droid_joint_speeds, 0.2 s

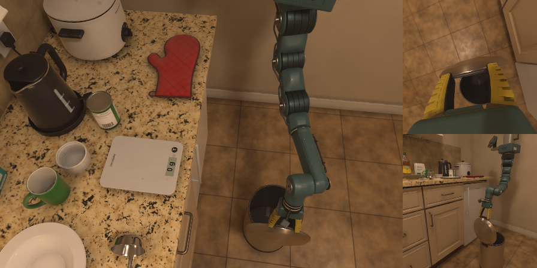R joints -116 13 36 42 -6 -73 20, -158 519 603, -4 31 -95, 99 12 0, 68. Torso joints 121. Base. Camera -11 879 1760, 20 -47 -86, -94 -33 -3

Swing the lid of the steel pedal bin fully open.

[0.01, 0.02, -0.01, -0.01, 0.00, 0.00, -0.01, 0.00, 0.000, 0.000, 0.000, 0.00]
